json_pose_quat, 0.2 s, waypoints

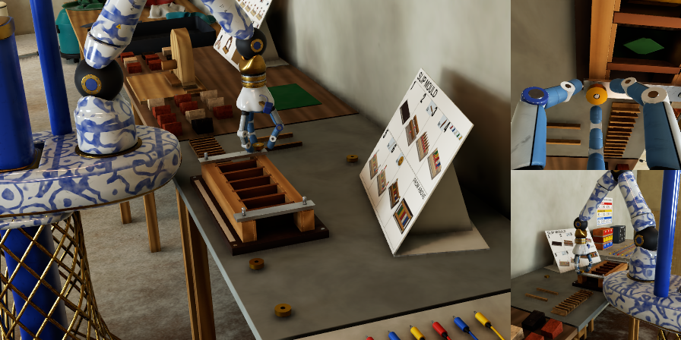R 421 3 950, 0 -1 -100, -95 32 0, 43, tips 0 -29 147, 26 15 147, -25 15 147. Base. Camera 174 -1885 1638, 12 92 -37, 99 -15 -7
{"arm": {"position": [0.421, 0.003, 0.950], "rotation": [0.003, 0.584, -0.812, 0.002], "gripper": 0.043, "thumb": [0.000, -0.029, 0.147], "index": [0.026, 0.015, 0.147], "middle": [-0.025, 0.015, 0.147]}, "base": [0.000, 0.000, 0.000]}

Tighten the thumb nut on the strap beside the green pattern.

{"arm": {"position": [0.420, 0.002, 0.950], "rotation": [0.002, 0.626, -0.780, 0.002], "gripper": 0.042, "index": [0.025, 0.015, 0.146]}}
